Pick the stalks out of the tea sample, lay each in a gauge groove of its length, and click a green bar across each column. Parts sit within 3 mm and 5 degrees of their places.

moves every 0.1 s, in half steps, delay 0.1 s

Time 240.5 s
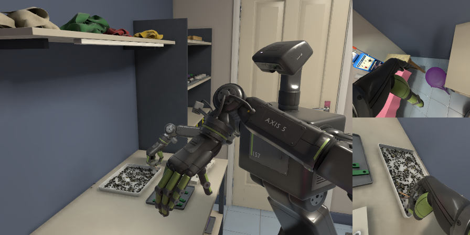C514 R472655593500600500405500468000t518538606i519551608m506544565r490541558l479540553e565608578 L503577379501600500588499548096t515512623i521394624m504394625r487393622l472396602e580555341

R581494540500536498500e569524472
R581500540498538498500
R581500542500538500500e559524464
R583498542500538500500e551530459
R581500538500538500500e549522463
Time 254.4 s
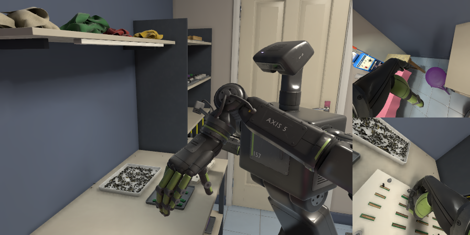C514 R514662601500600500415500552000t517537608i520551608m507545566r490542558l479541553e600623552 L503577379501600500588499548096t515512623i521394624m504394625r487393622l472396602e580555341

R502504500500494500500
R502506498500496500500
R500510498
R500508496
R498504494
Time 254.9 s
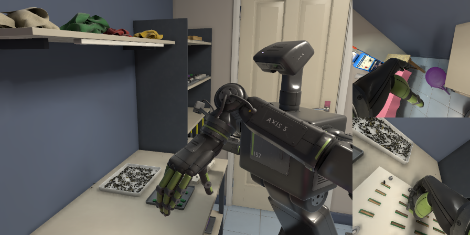C514 R514663601499600500412499548000t518537607i520551607m507545566r490542558l479541553e601622552 L504577379501600500588499548096t515512623i521394624m504394625r487393622l472396602e580555341

R498502494t500503497i500500499m500499502r500500502l501500502
Rt500499498i499506500m500499505r500499504l500500503
Rt500496500i498509501m499501505l500499504
Ri498509501m499501504
Rt500497500i499507501m500500502r500500502
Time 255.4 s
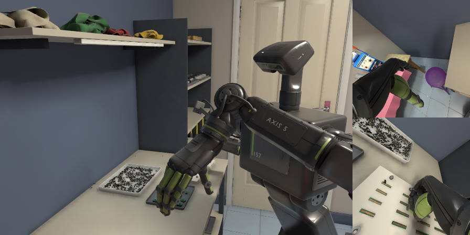C514 R514664601500600500412500548000t517536606i519555607m507544570r490541562l479541555e601623552 L504577379501600500588499548096t515512623i521394624m504394625r487393622l472396602e580555341

Rt500498500i499506501m500500502r500500502l500500502
Rt500498500i499505502
R498498498t500499500m500500502r500500502
R496492498r500500502l500499501
R498484500t500501500m500499501
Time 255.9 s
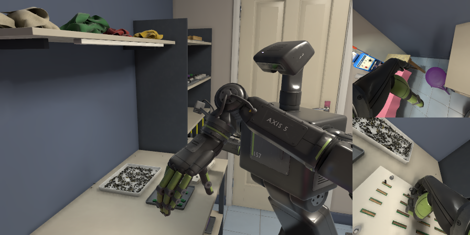C514 R514664600500600500412499548005t517533606i518561607m506545573r490541564l479540558e601623552 L504577379501600500588499548096t515512623i521394624m504394625r487393622l472396602e580555341

R504472510
R511460520
R508446516i500498499l501500501e501480520
R504440506i500497499e490496510
R502458500e488506502
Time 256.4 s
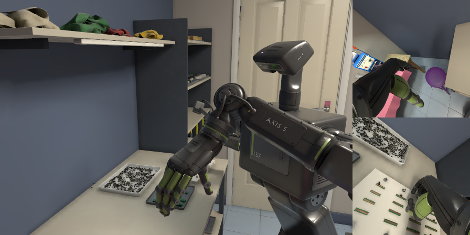C514 R516655603500600500412500548005t517534606i518564609m506544574r490541566l479539559e602619555 L503577379501600500588499548096t515512623i521394624m504394625r487393622l472396602e580555341

Ri500498500e492506500
hold
hold
hold
hold
R498508490500494500500
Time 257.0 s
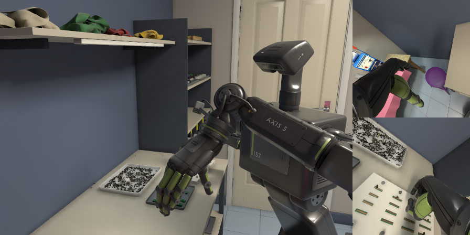C514 R516650603500600500412500548003t517534606i518561608m506543574r490541566l479539560e600620555 L503577379501600500588499548096t515512623i521394624m504394625r487393622l472396602e580555341

R495522482500492500500
R498542484500494500500
R498554490500496500500
R498546496
R500530498500498500500
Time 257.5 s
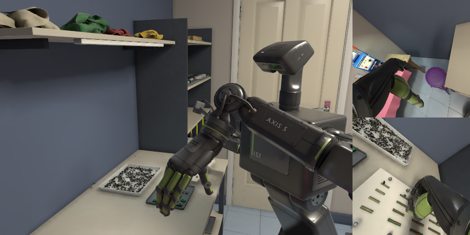C514 R515660601500600500410500543003t517534606i518561608m506543574r490541566l479539560e600623552 L503577379501600500588499548096t515512623i521394624m504394625r487393622l472396602e580555341

R502516498
R502508498
hold
hold
R504500496
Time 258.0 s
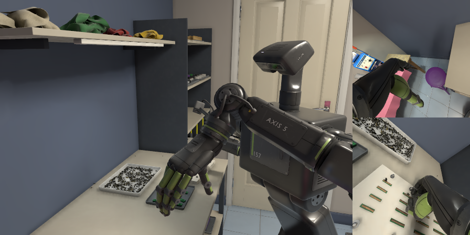C514 R515664601500600500410500543003t517534606i518561608m506543574r490541566l479539560e600624551 L503577379501600500588499548096t515512623i521394624m504394625r487393622l472396602e580555341

R508500496
hold
hold
R500494498t500499500
R500486502
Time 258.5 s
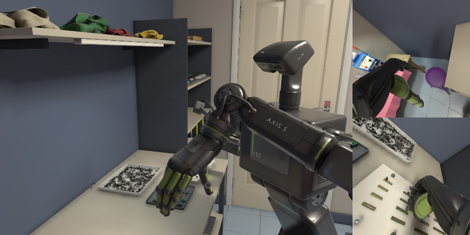C514 R516663600500600500410500543003t517534606i518561608m506543574r490541566l479539560e601624550 L503577379501600500588499548096t515512623i521394624m504394625r487393622l472396602e580555341

R505472518
R513460532
R513454524
R506454508
R500468500
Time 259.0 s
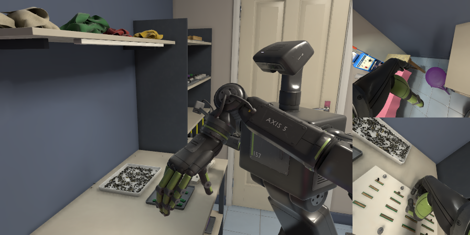C514 R518654605500600500410500543004t517533606i518561608m506543574r490541566l479539560e602619555 L503577379501600500588499548096t515512623i521394624m504394625r487393622l472396602e580555341

hold
R500496498
hold
hold
hold
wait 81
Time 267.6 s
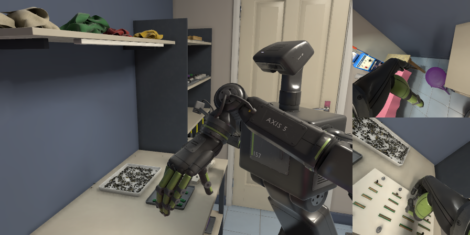C514 R517652605500600500410500543004t517533606i518561608m506543574r490541566l479539560e602619556 L503577379501600500588499548096t515512623i521394624m504394625r487393622l472396602e580555341

hold
hold
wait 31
R500524498500502500500t500505500i501495500
R498546496
R498550496i501494499
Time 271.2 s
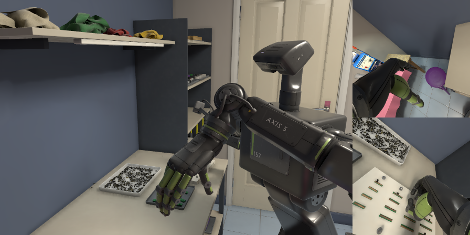C514 R517658605500600500410500543000t517536606i519557608m506543574r490541566l479539560e601621554 L503577379501600500588499548096t515512623i521394624m504394625r487393622l472396602e580555341

R500538498i500495499
R500524498i500495499
R500510498t500501500i500497500
Rt500503500i500498500
Rt500504500
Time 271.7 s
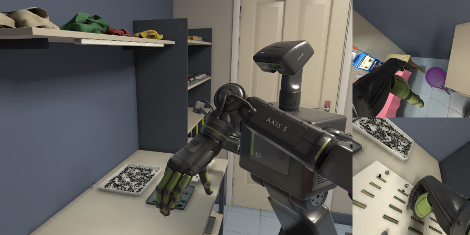C514 R517664605500600500410500543000t517539606i519552608m506543574r490541566l479539560e600623552 L503577379501600500588499548096t515512623i521394624m504394625r487393622l472396602e580555341

R498500490t500504500
R496498484t500501499i500498499l500500499
R498494490t501501499i501497499m500500498r500500498l500500498
R500486500t501502498i501496498
R504472510t500501499i500499499
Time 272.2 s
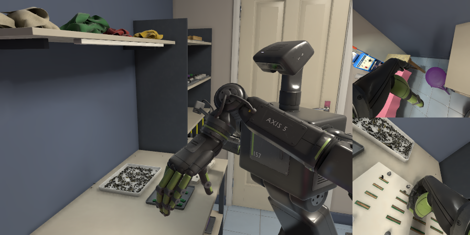C514 R517663603500600500410500544000t517540606i519552608m506543573r490541565l479539559e601623552 L503577379501600500588499548096t515512623i521394624m504394625r487393622l472396602e580555341

R509460518t500497500i499505500m500500501r500500501l500500501
R508452514t500494501i499509500m500500502
R504452504t500494501i499508500r500500502
R500468500t500496500
hold
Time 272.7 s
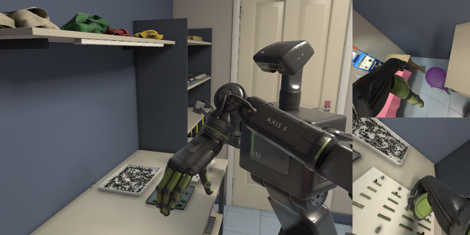C514 R518653606500600500410500543002t517534607i518560608m506543574r490540566l479539559e602619556 L503577379501600500588499548096t515512623i521394624m504394625r487393622l472396602e580555341

hold
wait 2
Rt500496504i499503505m500500504
Rt500485514i497518516m499505523
Rt501468518i502534518m497528544
Rt500465512i503538509m498556544
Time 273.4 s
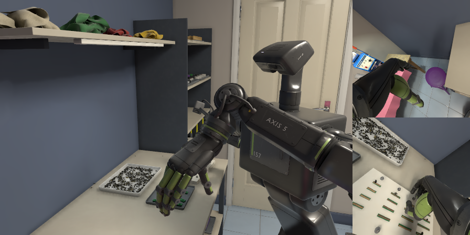C514 R518652606500600500410500543019t518524616i516573620m506545589r490540566l479539559e602618556 L503577379501600500588499548096t515512623i521394624m504394625r487393622l472396602e580555341

Rt499473503i506525500m500551526
Rt497484498i505511497m503536506
Ri504503499m502515499
Rm501507499
hold
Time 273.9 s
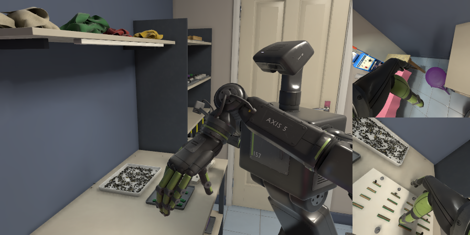C514 R518652606500600500410500543096t515489623i523603625m506606625r490540566l479539559e602618556 L503577379501600500588499548096t515512623i521394624m504394625r487393622l472396602e580555341

B494500500
B483501500
B471501500
B460502500
B451502500
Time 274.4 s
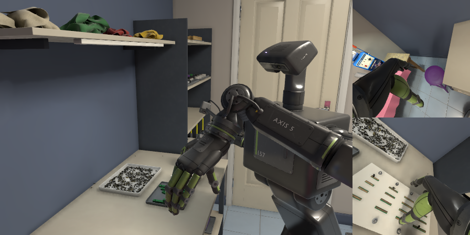C514 R525652609500600500410500543096t515488623i523603625m506606625r490540566l479539559e608618559 L510578382501600500588499548096t515512623i521394624m504394625r487393622l472396602e586555344

B445503500
B443503499
B443503499
B447502500
B452502500
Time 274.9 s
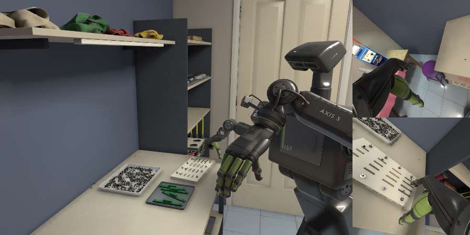C514 R556652624500600500410500544096t515488623i524603625m506606625r490540566l479539559e639618574 L541577397501600500588500548096t515512623i521394624m504394625r487393622l472396602e617555359

B459501500
B468501500
B480501500
hold
hold
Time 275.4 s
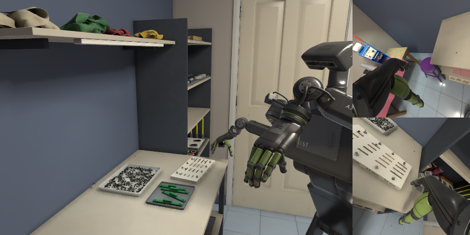C514 R569652631500600499410500544096t515488623i524603625m506606625r490540566l479539559e652618580 L555576404500600500588500548096t515512623i521394624m504394625r487393622l472396602e630555365

hold
hold
hold
R508498502
hold
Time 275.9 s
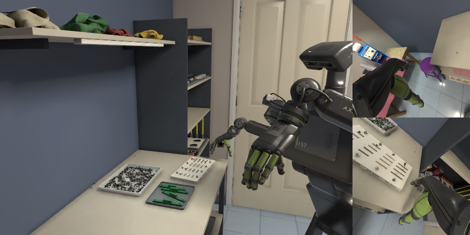C514 R568652630500600500410500544096t515488623i524603625m506606625r490540566l479539559e652618580 L553577403501600500588499548096t515512623i521394624m504394625r487393622l472396602e630555365

hold
hold
hold
R485490480500492500500t500515501i500491500m500489500
R469482461500484500500t500517501i500489500m500487500
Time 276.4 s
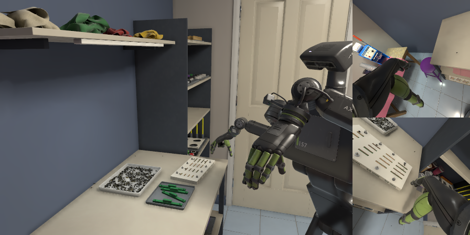C514 R568652630500600500410500543096t515489623i524603625m506606625r490540566l479539559e652618580 L554577403501600500588499548096t515512623i521394624m504394625r487393622l472396602e630555365

R450484439502476500500t500515501i500489500m500487501
R438492426502472500500t500514500i500490499m500487500
R434496420500468500500t500515500i500488500m500488500
R434496418498468502500t500513500i500488500m501488500
R434496418498468502500t500511500i500487500m501488500
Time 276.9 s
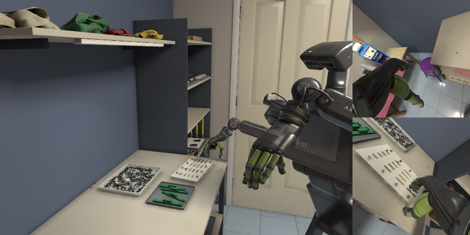C514 R553650612500600500402500519053t515515624i523583625m506584625r490540566l479539559e647619584 L554577403501600500588499548096t515512623i521394624m504394625r487393622l472396602e630555365

R434496420500468500500t500509500i500488500m500488500
R434496420500468500500t500508500i500488500m500488500
R434498418500468500500t500499500i500498500m500498500
R434498418500468502500t500504499i500498499m500498499r500500498l500500499
R434496420500468502500t500503500i500496500m500495500r499500500l500500501
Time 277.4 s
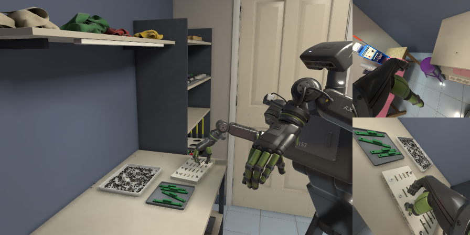C514 R533650588500600501401500486030t515525624i523569625m507570625r490540566l479539559e629620591 L553577403501600500588499548096t515512623i521394624m504394625r487393622l472396602e630555365

R436496420500468500500t500503500i500496500m500495500l500500501
R436496418498468500500t500503500i500497500m500496500r500500501
R436496420498468502500l500500499
R434496420500468502500t500506499i500498500m500498499r500500497l500500497
R436496420500468502500t500501500i500500501m500499500r500499500l500499500
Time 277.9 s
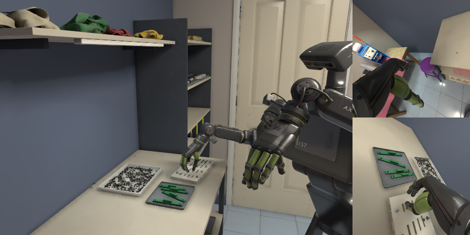C514 R516650568500600500409500459020t515529624i523565625m506564625r490540566l479539559e611619595 L553577403501600500588499548096t515512623i521394624m504394625r487393622l472396602e630555365

R436496418498468502500t500504499i500498499m500498499r500500499l500500499
R436496418498468502500t500499500i500499499m500500501r500500501l501500501
R436496420500468502500t500498501i501500500
R440496422500470502500i500501501m500501501r500500501
R444496428498472502500l500500501
